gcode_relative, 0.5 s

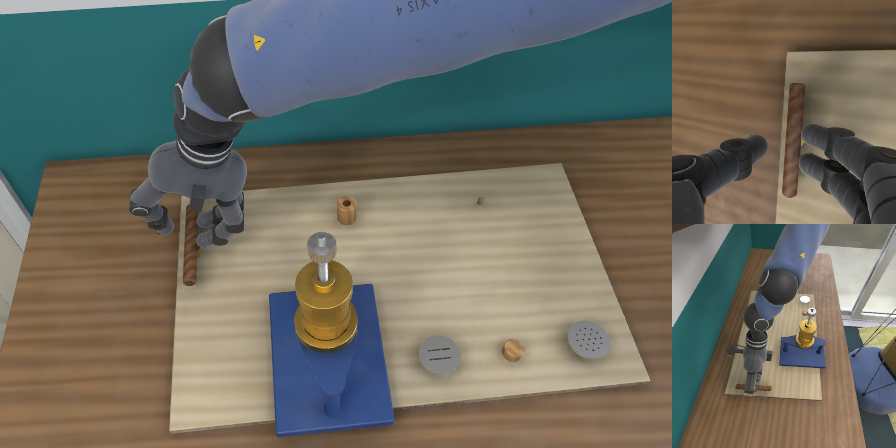R 970 43 857, 22 24 -95, -34 -89 -30, 30, tips 0 -27 177, 15 25 178, -15 26 178. Camera 424 88 1551, 53 -26 -81, -46 -89 -1

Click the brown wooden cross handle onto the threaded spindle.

G91 G1 X-1.6 Y-0.4 Z-27.9 A0.1 B0.1 C-0.3 S15.3
M100 (thumb) 0.0 8.6 -0.1
M100 (index) 0.0 -8.6 -0.4
M100 (middle) 0.0 -8.3 -0.3
